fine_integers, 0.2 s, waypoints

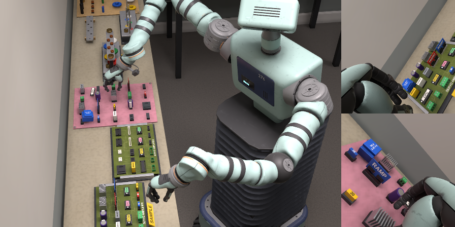R 433 -485 862, -1 0 -100, 87 -50 -1, 20, tips 12 16 104, 13 61 105, 5 36 62. L 681 200 1025, 0 0 -100, -71 70 0, 10, tips 13 -28 105, 18 -51 105, 4 -51 106. Base. Camera 1195 930 2160, -44 -59 -67, -80 60 0
43340,-48453,86169,-27162,-15705,74,1970,1228,1648,10433,1289,6129,10531,534,3627,6223,68057,19950,102458,-12090,28978,38,1016,1275,-2802,10472,1775,-5061,10520,356,-5096,10551,0,0,0

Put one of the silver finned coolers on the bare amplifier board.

43296,-48534,85683,-27164,-15701,76,1977,1236,1641,10435,1285,6135,10528,532,3630,6287,68052,19937,102452,-12087,28975,39,1006,1278,-2804,10476,1771,-5088,10581,357,-5108,10558,-1,-3,1
